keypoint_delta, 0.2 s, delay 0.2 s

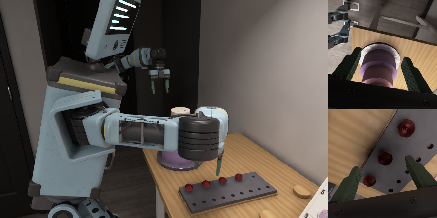R 165 518 766, 0 100 0, 88 0 -47, 77. L -24 322 1244, 4 99 -15, 96 0 29, 70. Base. Camera 1478, 0 33 95, 100 1 0

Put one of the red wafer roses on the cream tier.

R501527495505500498497500502 L500500500 B500500500
